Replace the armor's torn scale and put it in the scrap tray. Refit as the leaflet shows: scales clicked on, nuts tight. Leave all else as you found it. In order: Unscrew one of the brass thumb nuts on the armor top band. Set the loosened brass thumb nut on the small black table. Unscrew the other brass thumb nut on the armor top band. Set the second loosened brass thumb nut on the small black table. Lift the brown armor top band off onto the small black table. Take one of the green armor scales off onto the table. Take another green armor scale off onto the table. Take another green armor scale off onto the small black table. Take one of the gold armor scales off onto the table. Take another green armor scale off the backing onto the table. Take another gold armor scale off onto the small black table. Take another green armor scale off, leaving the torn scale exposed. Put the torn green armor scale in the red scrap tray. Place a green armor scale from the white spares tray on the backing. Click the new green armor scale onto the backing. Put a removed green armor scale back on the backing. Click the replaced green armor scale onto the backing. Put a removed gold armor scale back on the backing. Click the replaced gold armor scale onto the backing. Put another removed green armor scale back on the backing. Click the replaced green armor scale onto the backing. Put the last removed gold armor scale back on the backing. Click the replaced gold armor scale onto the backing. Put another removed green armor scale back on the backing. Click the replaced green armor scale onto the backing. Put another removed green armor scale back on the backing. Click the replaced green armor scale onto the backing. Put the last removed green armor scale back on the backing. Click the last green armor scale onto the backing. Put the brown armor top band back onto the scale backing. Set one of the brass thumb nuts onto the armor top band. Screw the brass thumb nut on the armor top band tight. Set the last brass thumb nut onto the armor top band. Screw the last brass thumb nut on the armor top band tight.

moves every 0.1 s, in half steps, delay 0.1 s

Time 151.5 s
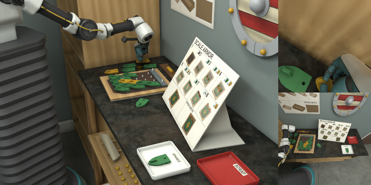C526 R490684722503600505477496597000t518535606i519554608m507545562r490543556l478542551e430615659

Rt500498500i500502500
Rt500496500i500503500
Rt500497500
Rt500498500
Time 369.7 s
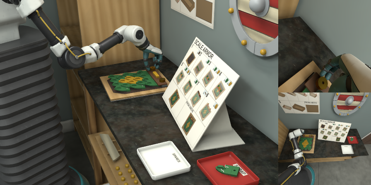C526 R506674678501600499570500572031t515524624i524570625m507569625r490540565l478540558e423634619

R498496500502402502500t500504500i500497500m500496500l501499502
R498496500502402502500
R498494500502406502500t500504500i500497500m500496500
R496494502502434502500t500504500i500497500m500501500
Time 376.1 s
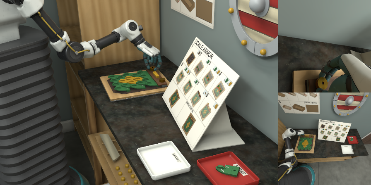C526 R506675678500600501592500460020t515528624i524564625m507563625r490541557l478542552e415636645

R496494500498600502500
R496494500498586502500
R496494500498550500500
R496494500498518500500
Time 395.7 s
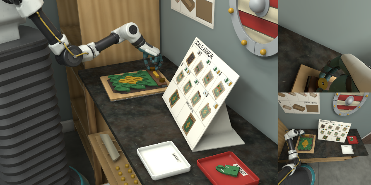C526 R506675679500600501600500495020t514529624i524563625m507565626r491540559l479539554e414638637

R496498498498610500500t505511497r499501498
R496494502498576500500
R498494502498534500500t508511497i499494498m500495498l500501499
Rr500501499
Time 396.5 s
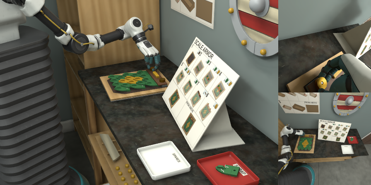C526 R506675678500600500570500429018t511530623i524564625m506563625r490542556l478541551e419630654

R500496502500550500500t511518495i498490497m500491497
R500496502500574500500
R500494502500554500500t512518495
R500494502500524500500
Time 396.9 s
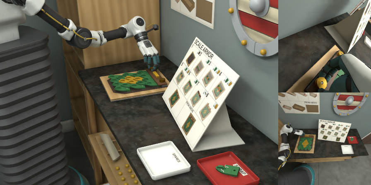C526 R505675678500600500548500412018t511531623i525564625m506563625r490543556l478542551e424624659

Rt515518495
Ri497489497
Rt514517495
R500496500t507508498i498495498m500496498
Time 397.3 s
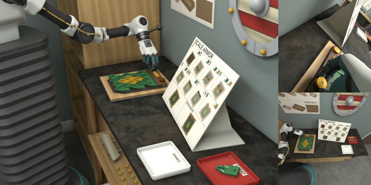C526 R505675678500600500539500408017t510531624i525564625m506562625r490543556l478542551e426621661

R498496500500500500500t500501500i500499500m500499500
R496484500t500498500i500502500m500502500
R496462500t501496500i500504500m500504500
R496446494500484500500t502491500i500509500m500511500r500499502l500499501
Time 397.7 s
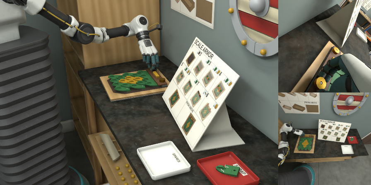C526 R505673678500600499539500408020t509529624i525566626m506564626r490543556l478542551e426621661

R494444480500460500500t503479501i499520500m500522500r500500504l500498504
R492450470500440500500t504482501i499517500r500499504l501497504
R492452466500430500500r500498506l501499505
R492458468500428500500m500503500r500498505
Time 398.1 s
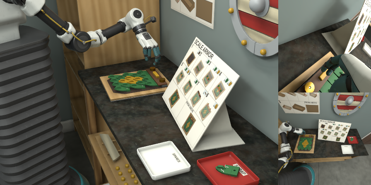C526 R505663674500600500565500424058t513511625i524584626m506584626r490542560l478539554e421629654

R494462470500428500500t501498500r500499505l500500503
R494464470500430500500r500500502
R494464470500430500500r500500502l500500502
R492464468500428500500
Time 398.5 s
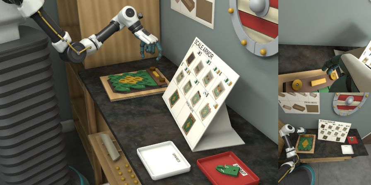C526 R504656668500600500594500465063t514508625i524586625m506586626r490540565l478539558e418636638

R492464468500428500500
R494464468502428500500l501500501
R494466468502428500500
R494468468500428500500
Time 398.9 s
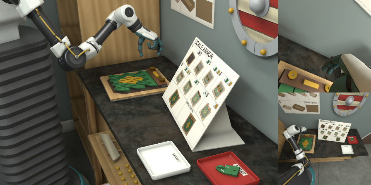C526 R503649661500600500599500515063t514508625i524586625m506586626r490540566l479539559e421635615

R492470468500428500500
R492472470502432502500
R492476474502436502500
R496482482502454502500
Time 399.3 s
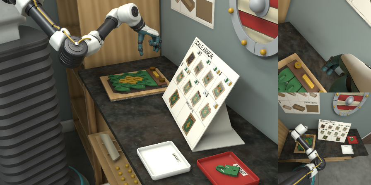C526 R501644654501600499576500566063t514508625i524586625m506586626r490540566l479539560e432609578

R500488492502478502500
hold
hold
hold
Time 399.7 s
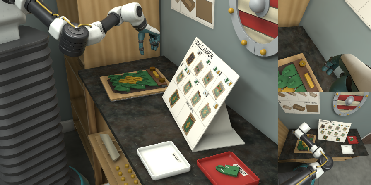C526 R501642653500600500568500573063t514508625i524586625m506586626r490540566l479539560e434601573

hold
hold
R500498502
R502500502
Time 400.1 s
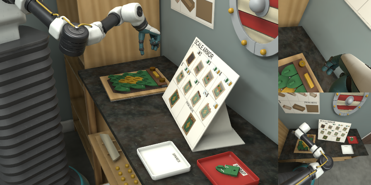C526 R502642653500600500569500573063t514508625i524586625m506586626r490540566l479539560e434601573

hold
hold
hold
hold
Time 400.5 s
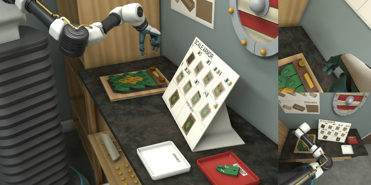C526 R502643653500600500569500572063t514508625i524586625m506586626r490540566l479539560e434602574

hold
hold
hold
hold
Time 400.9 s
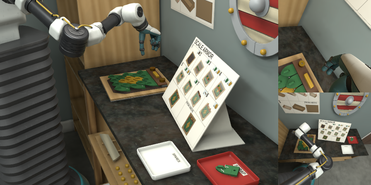C526 R502643653500600500569500572063t514508625i524586625m506586626r490540566l479539560e434602574

hold
hold
hold
hold
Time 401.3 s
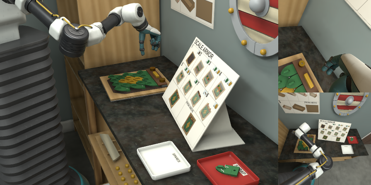C526 R502643653500600500569500572063t514508625i524586625m506586626r490540566l479539560e434602574

done
